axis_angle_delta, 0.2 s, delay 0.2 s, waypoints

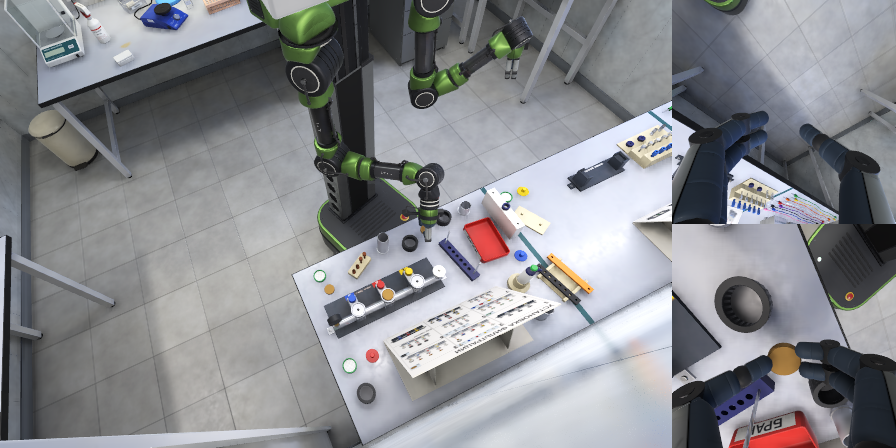R 443 -120 45, -1 0 -100, -75 67 1, 23, tips 0 -20 128, 12 19 130, -12 22 131. L 252 553 207, 9 18 -98, -51 86 11, 34, tips 0 26 145, 12 -25 146, -12 -25 146. Base. Camera 771 -664 1218, -42 25 -87, 66 75 -10

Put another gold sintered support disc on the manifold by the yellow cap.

right position: 5.4 -8.0 5.4; rotation: -0.04 -0.09 -1.00 4.9; gripper: 0.9; thumb: 0.0 0.8 -0.5; index: 0.0 -0.6 -0.3; middle: 0.0 -0.9 -0.4
left position: 0.0 0.0 0.0; rotation: -0.74 -0.68 -0.05 0.3; gripper: 3.3; thumb: 0.0 0.0 0.0; index: 0.0 -0.1 0.0; middle: 0.0 0.0 0.0
base: 0.0 0.0 0.0
